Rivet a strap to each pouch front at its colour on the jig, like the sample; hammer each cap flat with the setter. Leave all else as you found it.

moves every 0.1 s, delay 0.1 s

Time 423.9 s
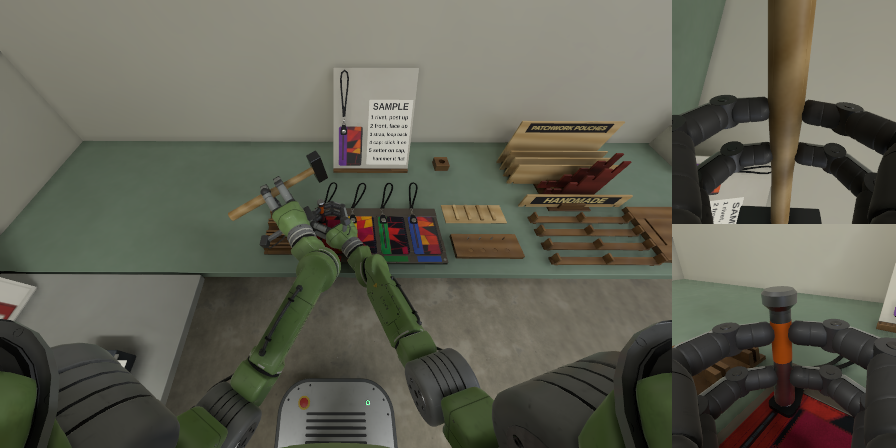C554 R489660379442498582582501558008t518487630i518510630m482511630r482488631e547630261 L463623366452499588477403487016t518517628i518485629m482486629r482515629e454640247 E500554

L499456499508501486500
L499440499509500482500
L500543499493500513500i499529477m499531477r499476482
L500568499489500519500i499529477m499527478r499472480
L500456500508500486500
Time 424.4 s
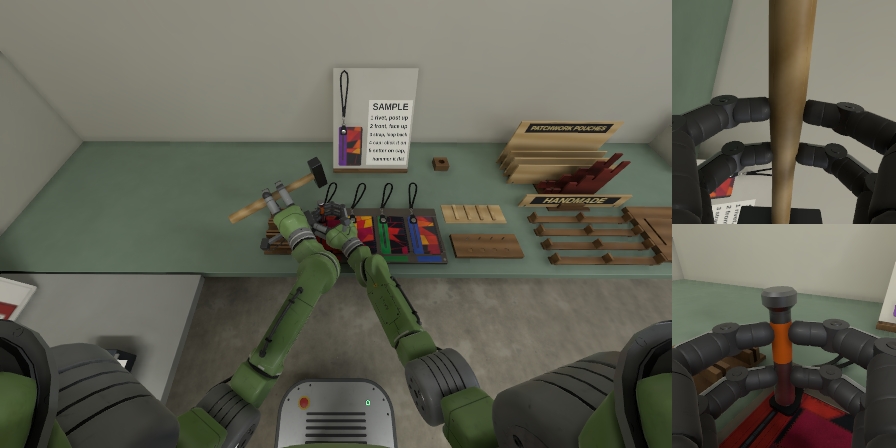C554 R489660380442498582582501558008t518487630i518510630m482511630r482488631e546630261 L462635367452500587489401494016t518517628i518485629m482486629r482515629e454641246 E500554

L500440499509500482500
L501543498493500513500i499529477m499531477r499476482
L499568498489500519500i499530477m499528478r499473480
L499456500508501486500
L500441499509500482500
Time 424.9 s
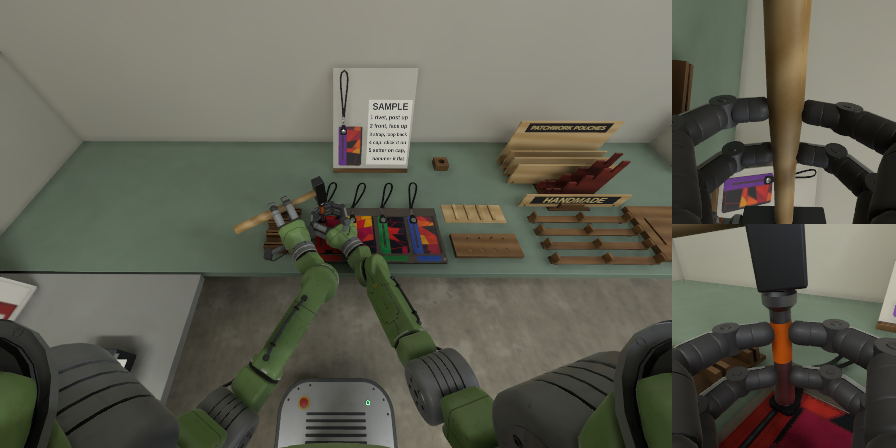C554 R489660380442498582582501558008t518487630i518510630m482511630r482488631e546630261 L462639366452499588494400496016t518517628i518485629m482486629r482515629e453642245 E500554

L501544499492500513500i499529477m499531477r499476482
L500568498489500519500i499529477m499527478r499472479
L499456499508500487500i499529477m499528477r499473480
L500440499509500482500i499529477m499528477r499473480
L500543499493500513500i499529477m499531477r499476482
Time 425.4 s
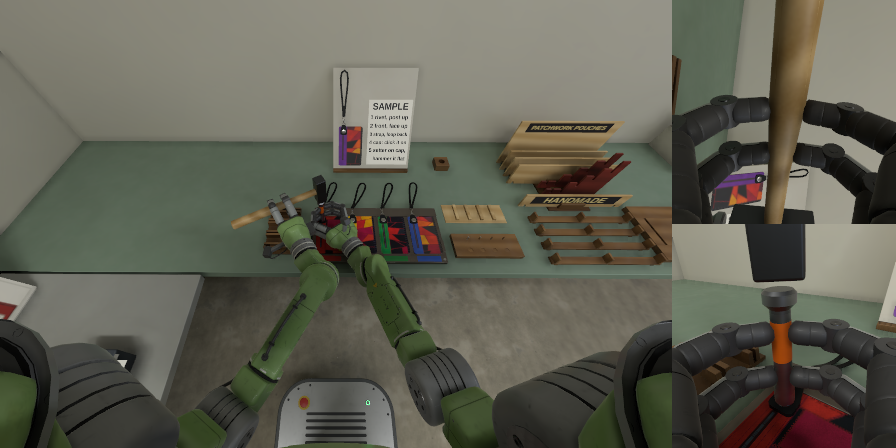C554 R489660379442498582582501558008t518487630i518510630m482511630r482488630e547630261 L462630366452500587484402491016t518517628i518485629m482483629r482513629e454641245 E500554

L499576498488500521500i499530478m499528479r499472480
L499478499504501493500i499529477m499528478r499473480
L500413499513500473500i499530477m499527478r499472479
L501411499514500474500i499529478m499531477r498476482
L500448498509500484500i499529477m499530477r498475481
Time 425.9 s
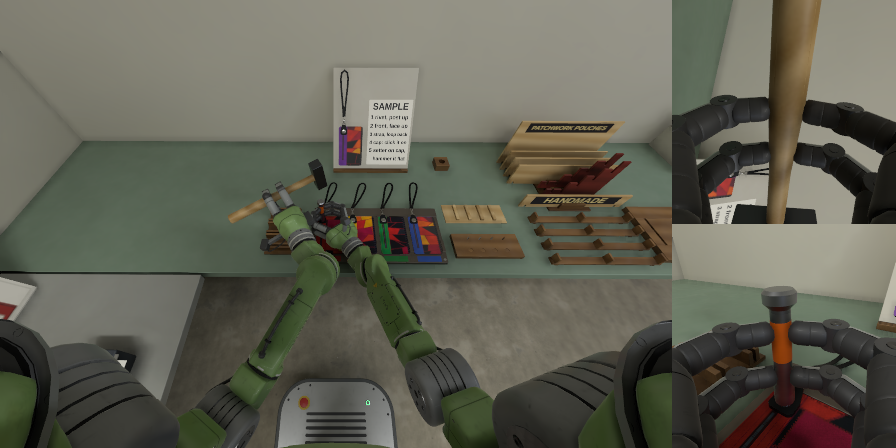C554 R489660379442498582582501558008t518487630i518510630m482511630r482488631e547630261 L462622366452500588476404486016t518517628i518485629m482485629r482514629e455640247 E500554

L500477500505500493500i498529477m499530477r498475481
Li498529477m498530477r498475481
Li498529477m498530477r498475481
Li498529477m498530477r498475481
R500499498 Li498529477m498530477r498475481
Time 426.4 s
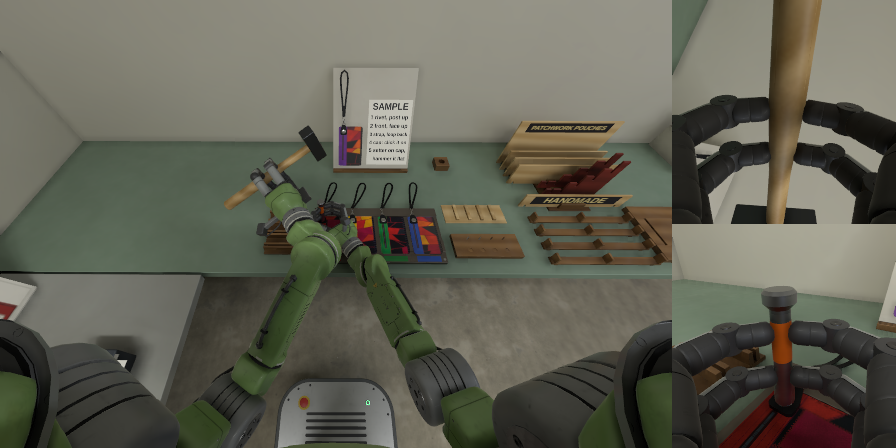C554 R489660380442498582582501558008t518487630i518510630m482511630r482488631e546630261 L462608366452500588463410479016t518517628i518485629m482485629r482514629e456638250 E500554

R500491498 Li498529477m498530477r498475481
R500483499 Li498529477m498530477r498475481
R500479499 Li498529477m498530477r498475481
R500485498 L500498497500500498500i498529477m498530477r498475481
R500492499 Li498529477m498530477r498475481
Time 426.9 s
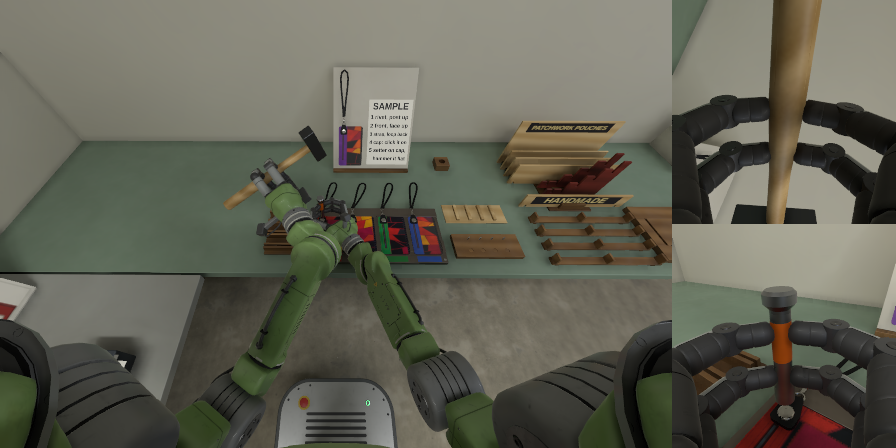C554 R489654379442499582582501558008t518487630i518510630m482511630r482488631e547628258 L462608366452499588463410479016t518517628i518485629m482485629r482514629e456638249 E500554

R500497499 Li498529477m498530477r498475481
Li498529477m498530477r498475481
Li498529478m498530477r498475481
Li498529478m498530477r498475481
Li498529478m498530477r498475481
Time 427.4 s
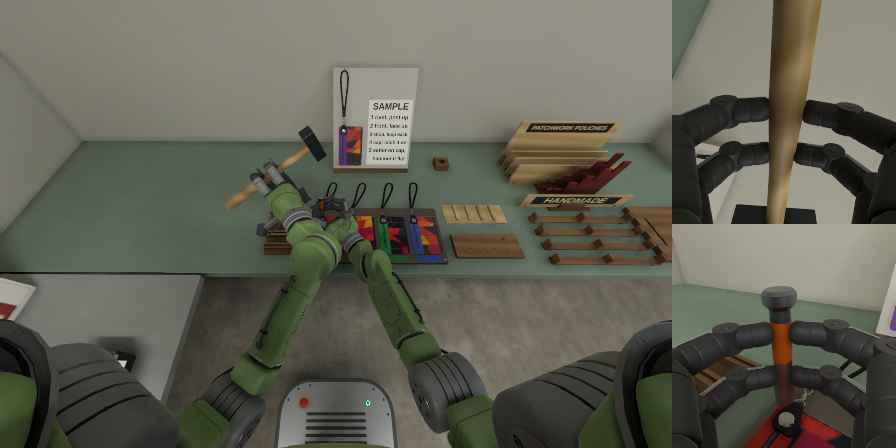C554 R489653379442498582582501558008t518487630i518510630m482511630r482488631e547627258 L462608366452500588462410480016t518517628i518485629m482485629r482514629e456638249 E500554

Li498529478m498530477r498475481 B503500500
Li498529478m498530477r498475481 B513500500
Li498529478m498530477r498475481 B526500500
Li498529477m498530477r498475481 B538500500
Li498529477m498530477r498475481 B545500500
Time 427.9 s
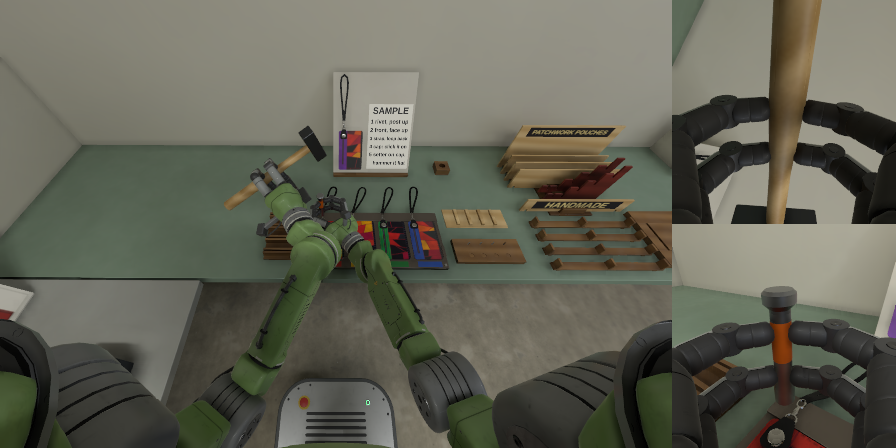C554 R489652380442498582582500558008t518487630i518510630m482511630r482488631e547628259 L462608367452500588462410479016t518517628i518485629m482485629r482514629e456639250 E500554

Li498529478m498530477r498475481 B546500500
Li498529478m498530477r498475481 B542500501
L500496495i498529478m498530477r498475481 B533500501
Li498529478m498530477r498475481 B520500500
Li498529478m498530477r498475481
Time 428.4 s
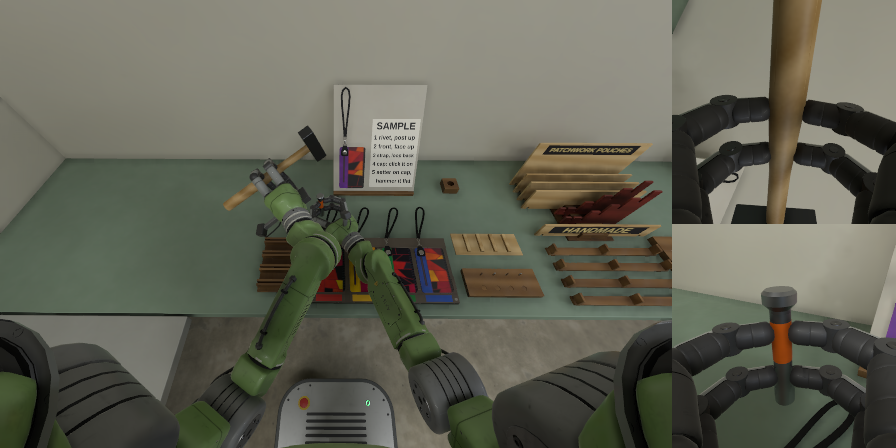C554 R489653378442499582582501558008t518487630i518510630m482511630r482488631e547627254 L462609364452501588462410480016t518517628i518485629m482485629r482514629e456638246 E500554

Li498529478m498530477r498475481
Li498529478m498530477r497475481
Li498529478m498530477r497475481
Li498529478m498530477r497475481
Li498529478m498530477r497475481
